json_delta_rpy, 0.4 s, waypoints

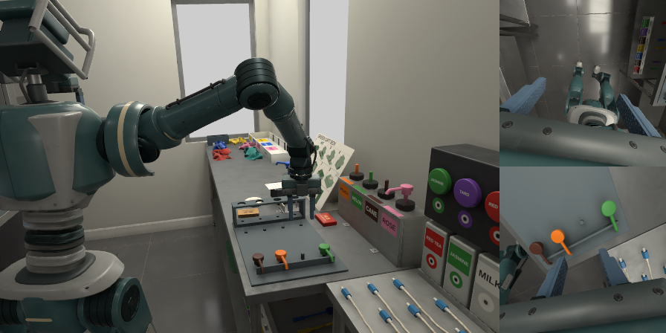R 202 -615 177, 0 -1 -100, 0 -100 1, 50. L 322 144 487, 0 0 -100, 0 -100 0, 110. Base. Camera -697 -551 595, 96 9 -28, 8 -100 -5

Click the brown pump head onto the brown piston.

{"right": {"position": {"x": -9.8, "y": 135.7, "z": -95.2}, "rotation": {"roll": 0.6, "pitch": -0.1, "yaw": 15.1}}}
